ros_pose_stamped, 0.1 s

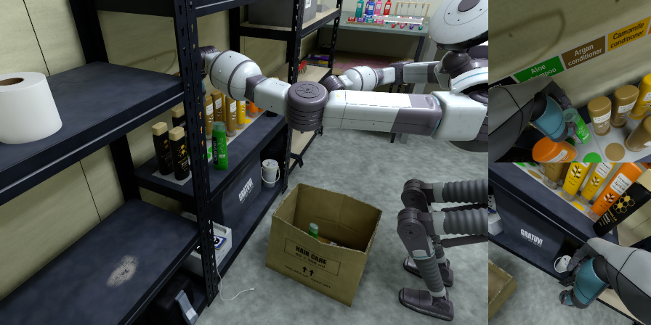R 716 -224 578, -15 0 -99, 99 -1 -15, 51, tips 21 22 153, 30 93 155, 6 94 155. L 1114 180 805, -5 -22 -98, -100 1 5, 24, tips 21 -36 153, 30 -80 154, 6 -79 154. Base. Camera 350 1212 1339, 38 -74 -55, -89 -46 0
right_pose: {position: {x: 0.7160, y: -0.2243, z: 0.5777}, orientation: {x: -0.709, y: -0.701, z: 0.053, w: 0.054}}
right_gripper: {position: 0.0507}
right_thumb: {thumb_x: 0.0214, thumb_y: 0.0224, thumb_z: 0.1533}
right_index: {index_x: 0.0296, index_y: 0.0932, index_z: 0.1547}
right_middle: {middle_x: 0.0058, middle_y: 0.0939, middle_z: 0.1548}
left_pose: {position: {x: 1.1143, y: 0.1798, z: 0.8051}, orientation: {x: 0.702, y: -0.703, z: 0.061, w: 0.094}}
left_gripper: {position: 0.0238}
left_thumb: {thumb_x: 0.0211, thumb_y: -0.0356, thumb_z: 0.1526}
left_index: {index_x: 0.0298, index_y: -0.0803, index_z: 0.1542}
left_middle: {middle_x: 0.0059, middle_y: -0.0793, middle_z: 0.1535}
base: {forward: 0.0000, left: 0.0000, turn_left: 0.000}

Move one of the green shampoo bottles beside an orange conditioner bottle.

right_pose: {position: {x: 0.7158, y: -0.2243, z: 0.5782}, orientation: {x: -0.709, y: -0.701, z: 0.052, w: 0.054}}
right_gripper: {position: 0.0510}
right_thumb: {thumb_x: 0.0210, thumb_y: 0.0224, thumb_z: 0.1533}
left_pose: {position: {x: 1.1173, y: 0.1830, z: 0.8045}, orientation: {x: 0.701, y: -0.705, z: 0.072, w: 0.076}}
left_gripper: {position: 0.0092}
left_thumb: {thumb_x: 0.0247, thumb_y: -0.0677, thumb_z: 0.1405}
left_index: {index_x: 0.0289, index_y: -0.0589, index_z: 0.1467}
left_middle: {middle_x: 0.0065, middle_y: -0.0691, middle_z: 0.1494}
base: {forward: 0.0001, left: 0.0000, turn_left: 0.000}
